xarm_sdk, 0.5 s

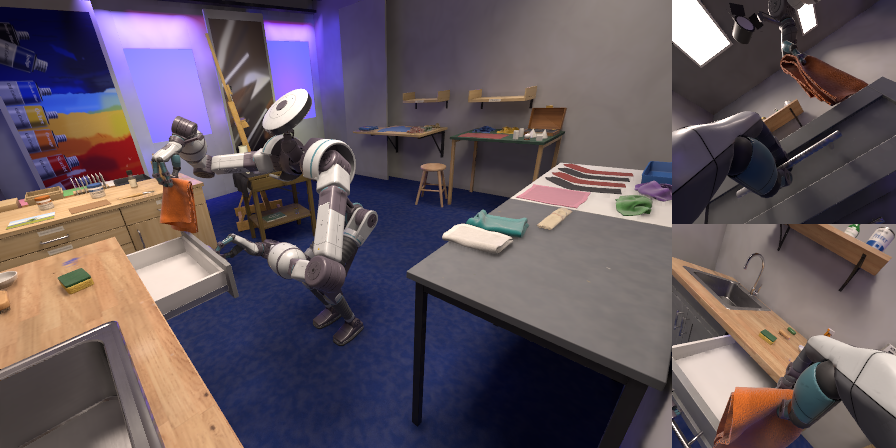R 667 -179 1101, 17 7 -98, 92 35 19, 3, tips 15 39 153, 31 60 154, 7 65 155. L 611 1 794, 98 1 -21, -21 0 -98, 0, tips 21 -50 152, 28 -65 155, 6 -64 153. Base. Camera 934 1226 1407, -57 -71 -41, -75 65 -8
right.set_servo_cartesian([666.8, -179.0, 1100.8, 169.2, -0.2, 110.8])
right.set_gripper_position(23)
right.move_thumb(14.8, 38.9, 153.4)
right.move_index(30.7, 60.2, 154.1)
right.move_middle(6.9, 65.0, 155.0)
left.set_servo_cartesian([611.0, 0.6, 794.4, -102.2, 0.0, -89.2])
left.set_gripper_position(0)
left.move_thumb(21.4, -49.7, 152.3)
left.move_index(28.5, -65.0, 154.8)
left.move_middle(6.0, -63.5, 152.7)
base.move(0.0, 0.0, 0.0)

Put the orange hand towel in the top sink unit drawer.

right.set_servo_cartesian([666.2, -178.1, 1101.6, 169.2, -0.1, 110.7])
right.set_gripper_position(1)
right.move_thumb(24.8, 72.9, 141.7)
right.move_index(28.4, 41.5, 145.2)
right.move_middle(7.1, 53.2, 149.5)
left.set_servo_cartesian([593.8, 1.7, 795.4, -102.1, 0.0, -89.1])
left.set_gripper_position(3)
left.move_thumb(25.7, -81.9, 137.1)
left.move_index(28.9, -40.2, 143.0)
left.move_middle(6.5, -57.1, 149.2)
